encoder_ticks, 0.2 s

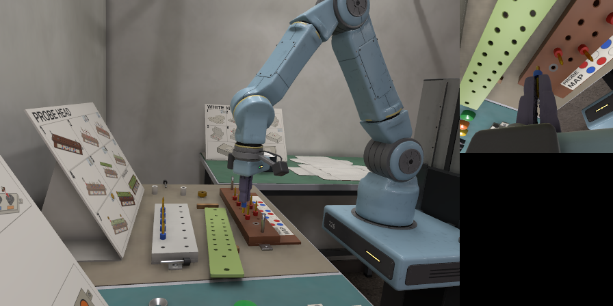R joints -2 26 8 119 -17 40 50, 487 61 88, 1 0 -100, -71 -70 0, 3. Torso joints 448. Base. Camera 680 713 306, -22 -96 -17, -97 22 7
2027,2349,2141,3402,1853,2503,2617,3,448,0,0,2048

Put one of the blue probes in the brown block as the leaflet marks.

2050,2327,2135,3489,1869,2430,2617,0,448,0,0,2048
